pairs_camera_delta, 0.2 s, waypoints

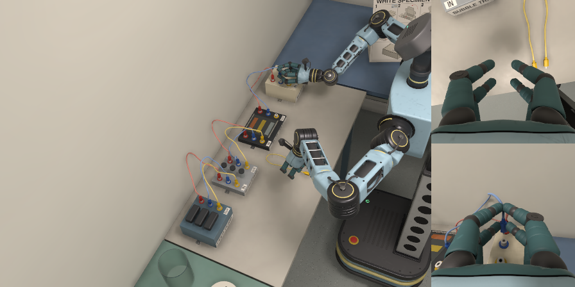R 294 -324 2106, -93 -17 33, 33 -76 55, 0, tips 19 -6 131, 19 6 132, -19 11 130, -19 -10 131. L 295 104 1803, -8 56 82, 68 -57 45, 25, tips 18 21 131, 19 -21 131, -19 -21 131, -19 21 131. Base. Camera 1615, -13 -62 -77

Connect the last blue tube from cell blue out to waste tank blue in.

R: position x=+0 y=+1 z=-1 rotation rx=+0.1 ry=-0.1 rz=+0.1 grip=+1 thumb thumb_x=-1 thumb_y=+33 thumb_z=-25 index index_x=+0 index_y=-46 index_z=-43 middle middle_x=+0 middle_y=-42 middle_z=-36 ring ring_x=+0 ring_y=+43 ring_z=-37 | L: position x=-4 y=+51 z=-15 rotation rx=-3.0 ry=+0.2 rz=-10.3 grip=-1 index index_x=+0 index_y=+0 index_z=+0 middle middle_x=+0 middle_y=+0 middle_z=+0 ring ring_x=+0 ring_y=+0 ring_z=+0 | base forward=+0 left=+0 turn_left=+0.0
